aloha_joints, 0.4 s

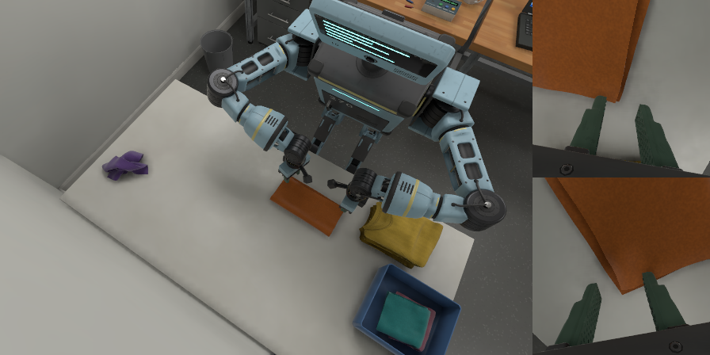R joints 123 27 -106 119 -94 76 -161, 398 -81 841, 0 -1 -100, 95 -30 0, 44. L joints 120 40 -104 125 84 -79 -6, 395 149 842, -1 0 -100, -100 2 1, 32. Torso joints 383. Base. Camera 868 85 1898, -35 -21 -91, -53 85 1
[2.095, 0.706, -1.811, 2.180, 1.464, -1.378, -0.109, 0.29, 2.145, 0.473, -1.857, 2.078, -1.637, 1.324, -2.802, 0.40, 0.383, 0.000, 0.000, 0.000]

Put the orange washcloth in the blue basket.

[2.175, 0.712, -1.773, 2.210, 1.560, -1.417, -0.075, 0.47, 2.209, 0.510, -1.801, 2.156, -1.554, 1.372, -2.708, 0.46, 0.382, 0.000, 0.000, 0.000]
